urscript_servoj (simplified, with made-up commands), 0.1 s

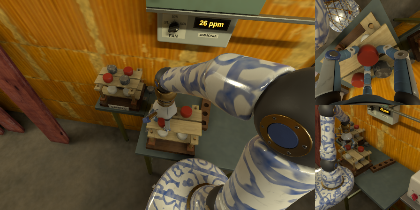R joints -33 8 12 124 -2 48 16, 311 240 992, 0 0 -100, 87 49 0, 49, tips 0 -32 147, 29 17 147, -29 16 146. Torso joints 543. Base. Head 18 55. Camera 9 173 1556, 55 17 -82, 30 -95 0
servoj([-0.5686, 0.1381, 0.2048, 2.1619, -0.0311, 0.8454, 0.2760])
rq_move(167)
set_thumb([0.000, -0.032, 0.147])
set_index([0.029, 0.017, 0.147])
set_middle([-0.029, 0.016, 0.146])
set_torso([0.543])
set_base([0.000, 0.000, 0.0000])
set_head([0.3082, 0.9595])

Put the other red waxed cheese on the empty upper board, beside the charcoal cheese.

servoj([-0.5691, 0.1429, 0.2046, 2.1639, -0.0322, 0.8393, 0.2774])
rq_move(172)
set_thumb([0.000, -0.031, 0.147])
set_index([0.028, 0.017, 0.147])
set_middle([-0.028, 0.016, 0.146])
set_base([0.000, 0.000, 0.0001])
